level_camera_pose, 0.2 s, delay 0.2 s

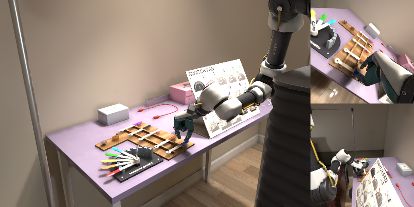R 100 459 875, -3 100 3, -73 -4 68, 8, tips 15 30 124, 15 63 125, 6 44 74, -10 40 66, -21 39 60. Base. Camera 508, 0 34 94, 100 1 0
R525615469497600503427496568008t500500500i500500500m500500500r500500500l500500500 B500500500

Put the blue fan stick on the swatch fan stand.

R525615468497600503427495568009r500499499l501500499
